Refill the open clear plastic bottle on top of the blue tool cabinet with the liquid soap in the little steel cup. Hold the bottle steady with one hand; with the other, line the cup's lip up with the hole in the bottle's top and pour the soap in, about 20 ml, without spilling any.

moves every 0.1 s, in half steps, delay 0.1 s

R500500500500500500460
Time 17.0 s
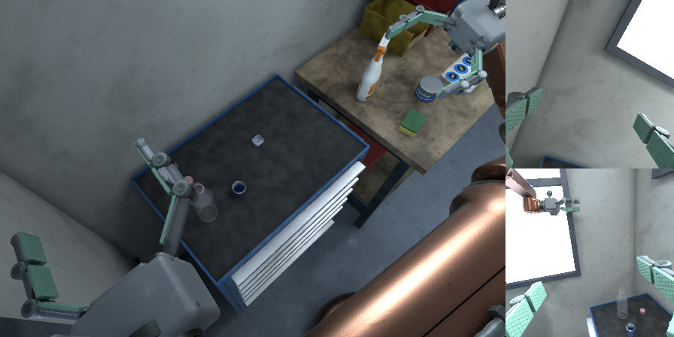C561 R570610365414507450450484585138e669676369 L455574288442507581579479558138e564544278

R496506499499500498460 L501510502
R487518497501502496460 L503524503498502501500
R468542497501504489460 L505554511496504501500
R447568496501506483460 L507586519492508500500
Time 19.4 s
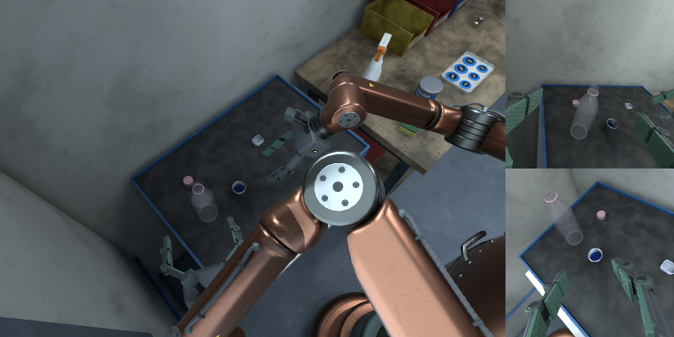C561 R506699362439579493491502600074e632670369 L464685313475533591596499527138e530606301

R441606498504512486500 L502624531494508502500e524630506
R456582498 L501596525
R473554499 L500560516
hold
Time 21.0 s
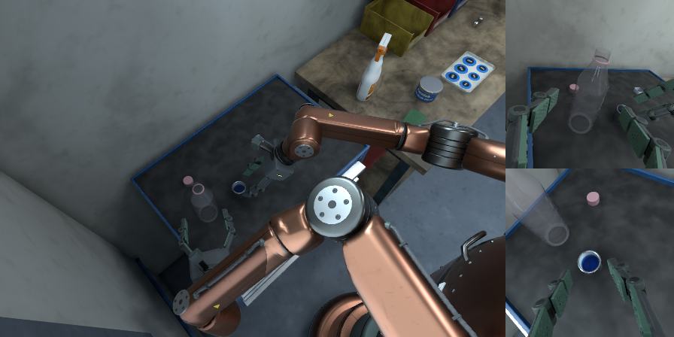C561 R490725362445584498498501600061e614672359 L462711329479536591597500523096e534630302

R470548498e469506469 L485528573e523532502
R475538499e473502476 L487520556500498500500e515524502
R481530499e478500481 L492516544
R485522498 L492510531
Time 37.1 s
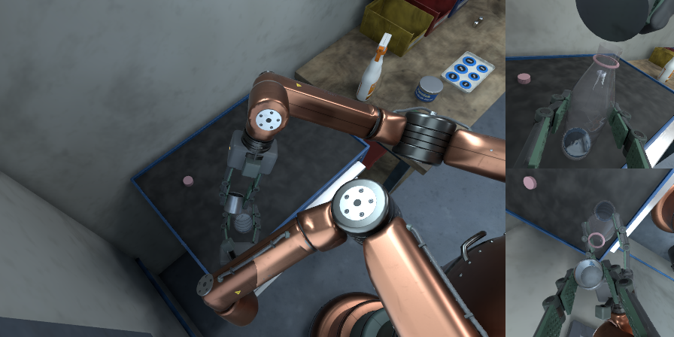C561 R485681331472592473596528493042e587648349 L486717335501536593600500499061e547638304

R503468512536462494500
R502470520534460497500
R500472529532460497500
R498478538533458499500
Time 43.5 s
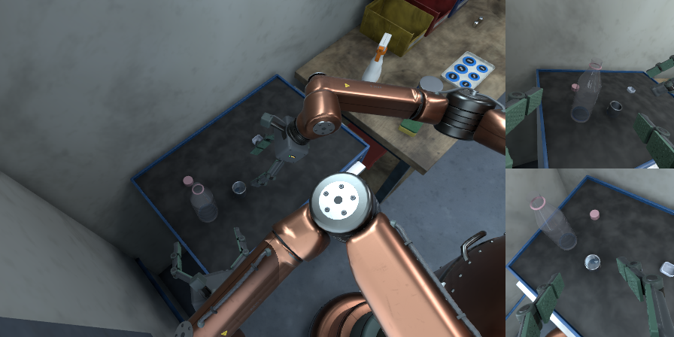C561 R497699362445583499498500600089e620658371 L466699312478536591597500524138e535628302

hold
hold
hold
hold
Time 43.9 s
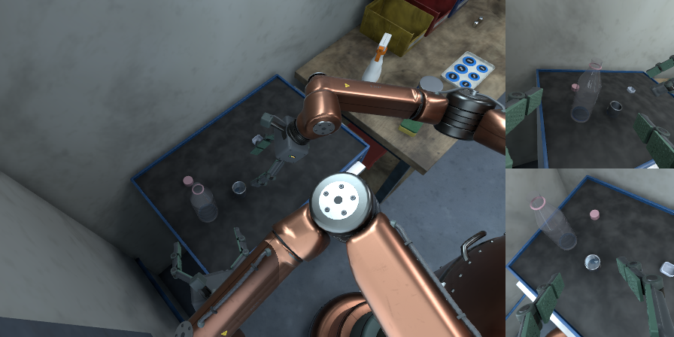C561 R497699362445583499498500600089e620658371 L466699312478536591597500524138e535628302

hold
hold
hold
hold
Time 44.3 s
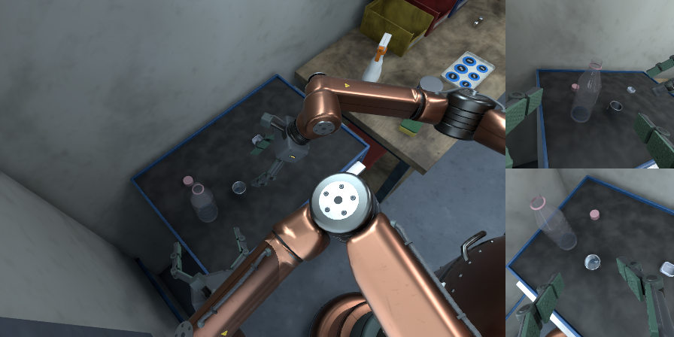C561 R497699362445583499498500600089e620658371 L466699312478536591597500524138e535628302

done
